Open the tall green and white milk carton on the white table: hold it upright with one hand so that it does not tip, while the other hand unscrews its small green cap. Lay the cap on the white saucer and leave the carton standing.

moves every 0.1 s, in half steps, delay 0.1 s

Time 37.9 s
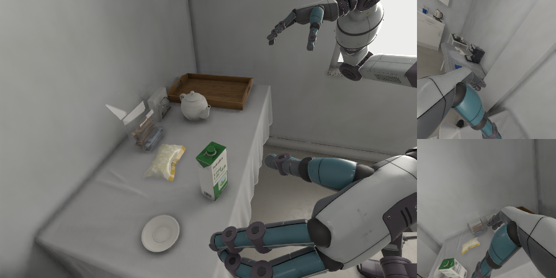C540 R558558438442560445431499572119t521486652i530630654m506630655e662613502 L507556289427547550555496583119t521513652i530370654m506370654e590587190

hold
R491512492t500503501i500497501m500496500 L496506513494508499500t500497501i500503501m500504500
R477530484500498500500t500507501i500493501m500493500 L485516536484518497500t500493501i500507501m500507500
R464546473498496502500t500510501i500490501m500490500 L479526551478526496500t500490501i500510501m500510500
R455554470498496502500t500504501i500498500m500498500 L477530559476528496500t500489500i500511500m500511500
R453558465498496502500t500512502i500493501m500495500 L482530558476530496500t500490500i500510500m500511500
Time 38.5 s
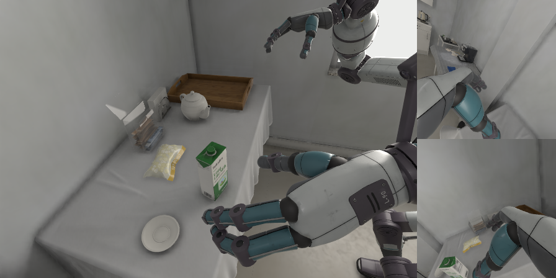C540 R552566433443560444429499571106t521495653i530621655m506622654e659619500 L504561298437556554567505574102t522503653i530381655m506380654e585590194

R456556464497496504500t500502500i500499500m500498500 L484528556476530496500t500490500i500510500m500511500
R456558464495496503500t500504500i500497500m500498500e481550472 L482528556478530496500t500489500i500510500m500511500
R455560466498496502500t500511501i500493501m500495500e479550472 L482528558478530496500t500488500i500511500m500511500
R453560467498496502500t500498499i500500499m500499500 L482530558476530496500t500488500i500511500m500511500
R453560465498496502500t500504500i500497500m500497500 L482530558476530498500t500489500i500511500m500511500e468510531
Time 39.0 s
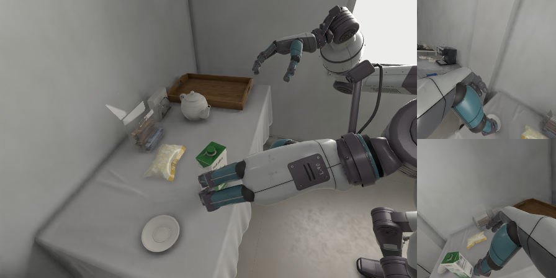C540 R540581424444558440427499568091t521505655i530614656m506617654e654630493 L500569313454570555584516551069t522487653i530398655m506397654e576595202

R453558465497496504500t500492498i500504499m500501500 L482530558478528498500t500490500i500511500m500512500e468508533
R455558466497496504500t500495499m500501500 L484528558478528496500t500492500i500505500m500505500
R455558466496496501500 L483530560476530496500t500498500i500504500m500505500
R453558465496496501500 L483530560476530496500t500498500i500502500m500502500
R454558463498496502500 L484530558478530496500i500503500m500501500
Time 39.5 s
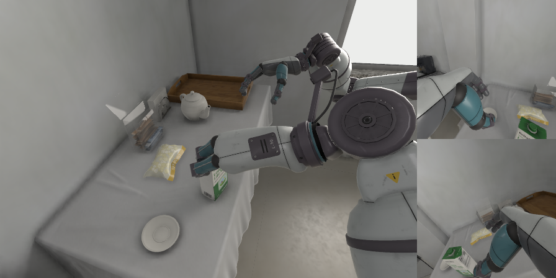C540 R528595415446555436424500565101t521498653i530618655m506619654e650640486 L496577328470582548595521524049t522477653i530408655m506408654e567598212

R453560465497496504500 L484528558478528496500t500492499i500507499m500503499
R453558465497496504500 L485528560478528496500t500498500i500500499m499500500
R455560468498496502500e487542461 L485530562476528496500i500499500m499500500e463498550
R455558466498496502500 L483530560476530498500m500499500
R455556466497496504500 L484530558476530496500
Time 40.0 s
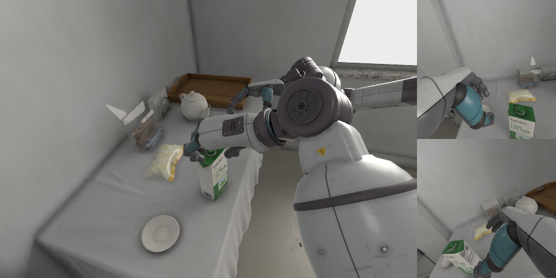C540 R517611405448553433421500561101t521497653i530618655m506619654e645650476 L492585343484592536598519494044t521474653i530409655m505409654e557598225

R457554468497496504500 L485530560478528496500t500501500
R459552470498496502500 L485530562478528496500
R462548473498498502500 L485530562476528498500
R466544474498498502500 L485530560476528496500
R472538477498498502500 L485530560478530496500
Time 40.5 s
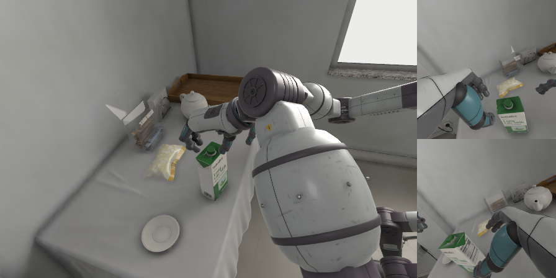C540 R506624397450551430419500559101t521497653i530618655m506619654e642657469 L489593358495598518594511467045t521475653i530409655m506409654e548597241

R475534481498498502500 L485530560478530496500e473488562
R477530484 L486530558478526498500e475486561
R480524486 L489524553480524498500e477486559
R486516489500498502500 L491518537486518498500
L495508515
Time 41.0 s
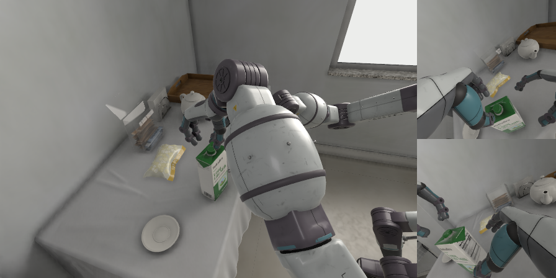C540 R501631393450550429418500557101t521497653i530618655m506619654e640660464 L486600371500600500584500445045t521475653i530409655m506409654e541594257

R500500498500500500500
R502498498
Rt500501500 Li500501500
R491504482t500504500i500497500m500496500 L506506503t500497500i500503500m500503500
R479508456t500506500i500496500m500495500 L515514505t500496499m500501500
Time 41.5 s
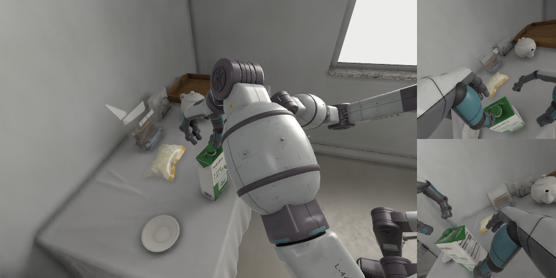C540 R500631392450550429418500557099t521499653i530618655m506618654e639660463 L486601371500600500583500445044t521475653i530410655m506409654e541595257

R470512438i500496500m500495500 L518522503t501489499i500507499m500503500
R466516441t500505500i500496500m500495500 L510526500t500499500i500501500
R466518449i500496500m500496500 L504526501t500497500i500503499
R471514458i500496500 L502524502t499505501i500497501
R477510468t500506500i500497500m500498500 L500520500i500498500
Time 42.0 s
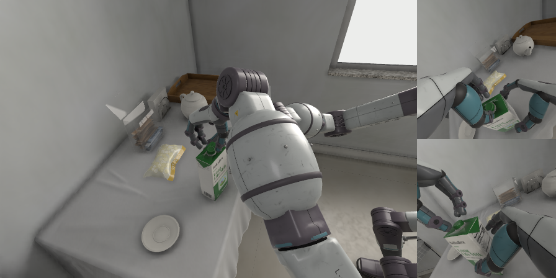C540 R492635378451550429418500557085t521505653i530611655m506611654e630663453 L488607372500600500583500445035t522469653i530414654m506412654e542598256

R482508474t500501500i500499500 L500516500
R487504481 L500510500t500501500
hold
hold
Rt500501500 Lt500499500m500499500
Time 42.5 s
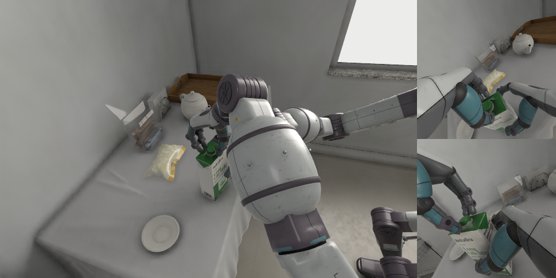C540 R490636374450550429418500557083t521507653i530610655m506610654e628663449 L488609372500600500583500445039t521472653i530412654m506412654e542599255

Rt500504500i500497500m500496500 Lt500496500i500503500m500503500
Rt500505500i500496500m500495500 Lt500495500i500504500m500504500
Rt500505500i500496500m500495500 L500502500t500495500i500504500
Rt500505500i500496500m500495500 Lt500495500i500504500m500504500
Rt500504500i500496500m500495500 Lt500496500i500504500m500504500
Rt500504500i500495500m500495500 Lt500496500i500504500m500504500
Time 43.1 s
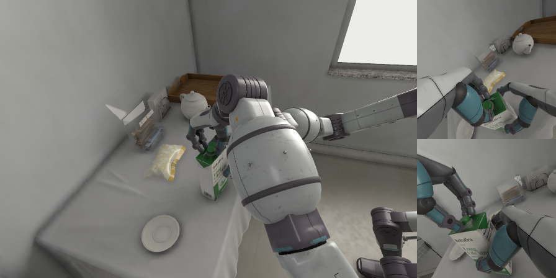C540 R490636375450550429418500557071t522513653i530605655m506603655e628663449 L488609372500600500583500445028t522466653i530417654m506417654e543600255

Rt500504500i500495500m500495500 Lt500501500i500504500m500504500
Rt500504500i500495500m500495500 Li500504501m500504501
Rt500504500i500495500m500495500 Li500504500m500504500
Rt500504500i500495500m500495500 Li500505500m500504500
Rt500499500i500495500m499500500 Li500502500m500505500
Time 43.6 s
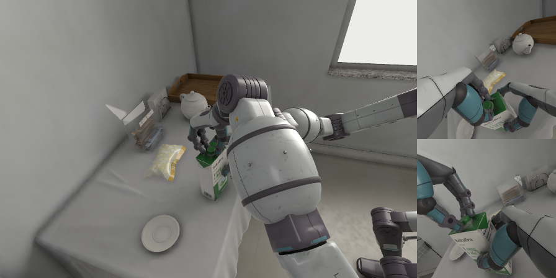C540 R490636375450550429418500557058t522518653i530597655m506596655e628663450 L488609372500600500583500445022t521467653i530423655m506424654e542600255

Ri500499500 Li500501500m500505500
Rt500510499i500494499m500496499 Lm500505500
Rt501522497i500488498m501492498 Lt500497499i500503499m500500499
Rt502529495i500483497m501490498 Lt501486497i500509497m500502498
Lt502476494i500515495m500506497
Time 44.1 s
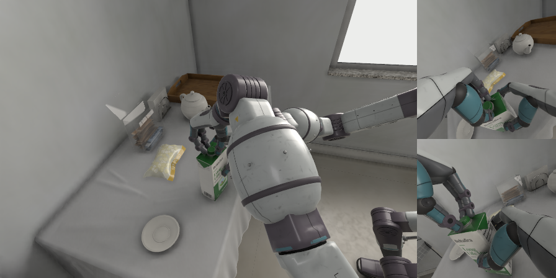C540 R490636374450550429418500557055t522519653i530595654m506595654e628663449 L488609372500600500583500445020t521467653i530425655m506427655e542600255

Rt502528495i500482497m500489498 Lt502476493i500516495m500508497
Lt501482495i499513496m500506498
hold
Li499513495
hold
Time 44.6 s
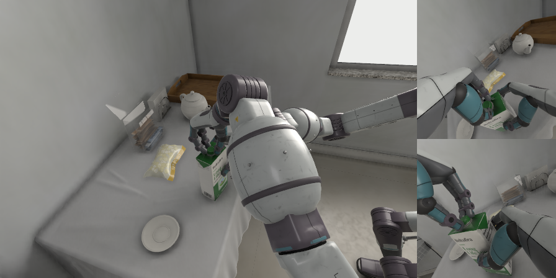C540 R490636375450550429418500557054t522520653i530594655m506594655e628663449 L488609372500600500583500445017t521464653i530426655m505427654e542600255

hold
L500498500500466500500
L498498500500430502500e487486536
L498498502498404502500t503481494i499513495m501506497
L498498500498396502500t506478493i499514495m501508496
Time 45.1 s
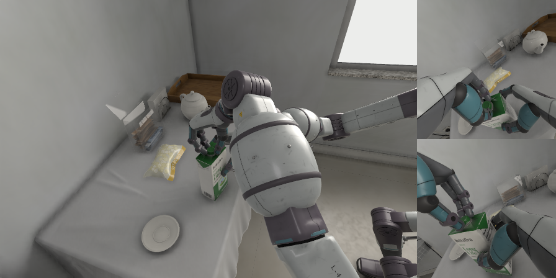C540 R490636374451550429418500557054t522520653i530594655m506595655e627663449 L488609372500600501598500482017t517464653i531428654m505426655e540598262

L498498500498408502500t509475493i498514495m501510496e481486582
L500498500498428502500t511473492m501512495e486476565
Re503506492 L500498500496440501500t513473492e487428540
L500498500498444500500e488382524
L498496498498440500500t508476493i500513495m501509496e491356525
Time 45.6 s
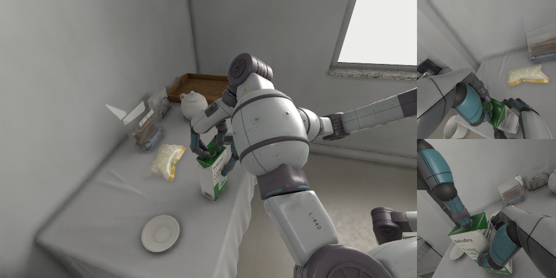C540 R490636375451550429418500557054t522520653i530594655m506594655e628664449 L488609372500600501589500545016t522464653i529427654m506427654e537585275

L499496496498436500500t504474491i500516494m501509496e500354536
L498498498498432500500e508362548
R500500500e500500498 L498496498498422500500e514370568
Re502500500 L498498498498406500500t502475492e523376589
L498496498498392500500e530388603
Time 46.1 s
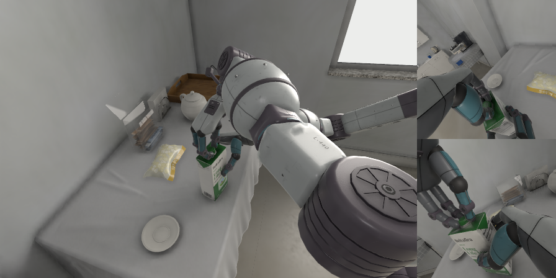C540 R490636374451550429418500557054t522520653i530594655m506594655e628664449 L488609371500600500551500586016t523464653i531427654m506427654e539551289

L498496498498386500500e532414605
L500494498498398500500e527446590
R500500500 L500494500498428500500e519470562
L500496500500454500500e512484537
L502496500500466500500e506494525
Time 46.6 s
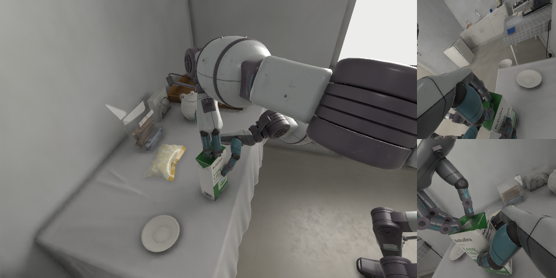C540 R490636374451550429418500557054t522520653i530594655m506594655e628664449 L488609371500600500471500596016t523464653i531427654m506427654e544537308

L502498500500468498500e514478535
L502498500500474498500t502477493i499515495m500509496e521464540
L500494500500486500500t501481495i499512496m500507497
R502500500 L500496500t501478493i498514495m500508496
Lt501482495i498512496m501507497
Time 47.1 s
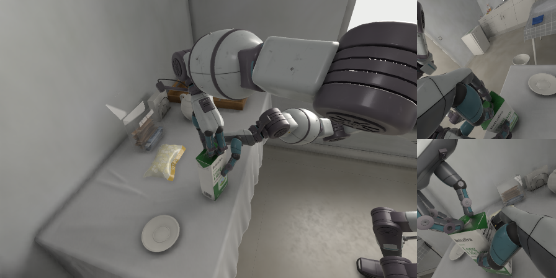C540 R490636375451550429418500557054t522520653i530594655m506594655e628664449 L488609371500600500452500588016t522464653i531427655m505427654e547533314

hold
hold
R500500500
L502494500
hold
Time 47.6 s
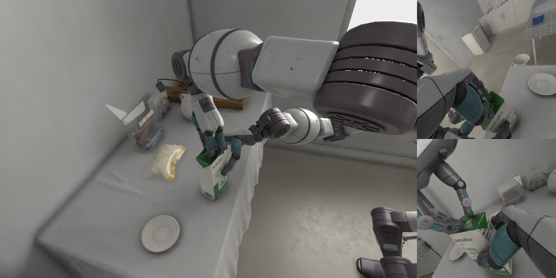C540 R490636375451550429418500557054t522520653i530594655m506594655e628664449 L488609371500600500452500588017t522464653i530426655m506427655e547533314

hold
hold
Lt501491498i500506498m500504498
Lt500501500i500501500m500501500
Li500499500m500499500
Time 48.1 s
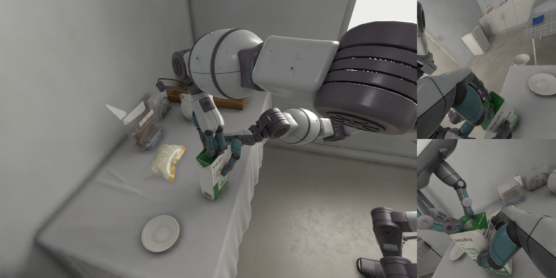C540 R490636374451550429418500557054t522520653i530594655m506594655e628664449 L488609371500600500452500588018t522465653i530426655m506426655e547532314

hold
Lt500500499i500499500m500499500
Lt500501500i500499500m500499500
Lt500504500i500495500m500495500
Lt500507500i500488499m500490499
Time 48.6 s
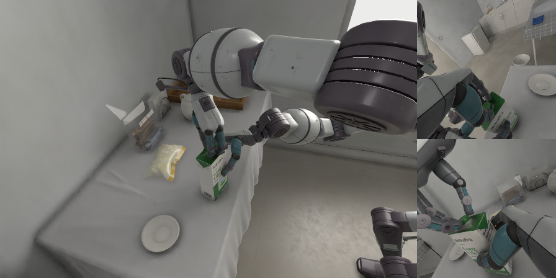C540 R490636374450550429418500557054t522520653i530594655m506594655e628664449 L488608371500600500452500588023t521468653i530423655m505423655e547532314

Lt500505500i500490499m500490499
Lt500502500i500494500
Lt500498500i500499500m500498500
hold
L500500500500518500500i500501500
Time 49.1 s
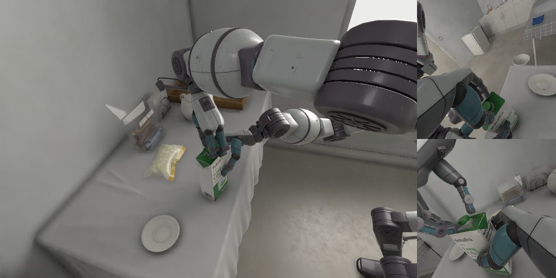C540 R490636374450550429418500557054t522520653i530594655m506594655e628664449 L488608371500600500452500588037t521471653i530414655m505414654e547532314

L500500500500550500500e508474489
L500500502500582500500e506470465
L500498502500602500500
L500500500500612500500
L500498500502616500500e498482398
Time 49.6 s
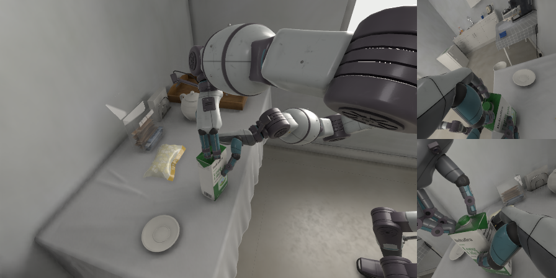C540 R490636374450550429418500557054t522520653i530594655m506594655e628664449 L488609371501600500510500599035t522470653i530414655m505414654e549525304

L502500502502616500500e484518375
L500500502502616500500e476550360
L500502502504616501500e481562354
L502502500504616501500e490568354
L504500501504614501500
